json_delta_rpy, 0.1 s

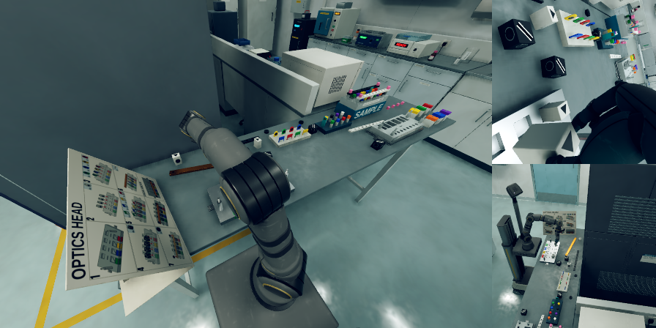R 420 -47 143, -35 -11 -93, 28 -96 0, 17, tips 14 18 104, 13 58 105, 5 38 53. Base. Camera 11 122 583, 62 -31 -72, -45 -89 0

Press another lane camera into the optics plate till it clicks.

{"arm": {"position": {"x": -0.8, "y": -0.2, "z": -11.8}, "rotation": {"roll": 0.1, "pitch": 0.2, "yaw": -3.3}, "grip": 0.02}}
